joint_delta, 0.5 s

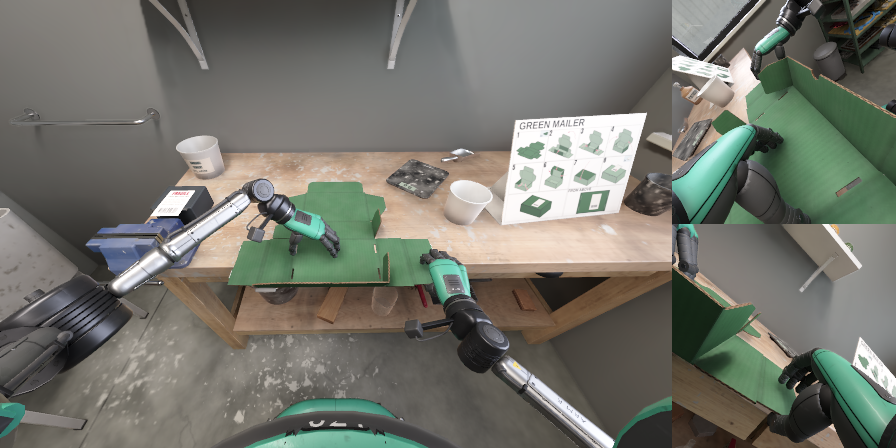R joints -26 44 -16 128 -44 -39 76, 412 -231 10, 59 -5 -80, 81 0 59, 40, tips 15 19 125, 21 74 125, 4 74 126, -12 75 122, -28 77 110. L joints 48 32 -52 85 84 -73 -58, 473 60 15, 1 -2 -100, 5 100 -2, 96, tips 15 9 123, 21 -106 124, 4 -107 125, -13 -107 122, -28 -104 102. Torso joints 326. Base. Head 0 43. Camera 101 1 504, 70 0 -71, 0 -100 0

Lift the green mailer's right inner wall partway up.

R649704452578830433280489t501502500l500500500 L503490485484482498508500t500499500i500500500m497495501
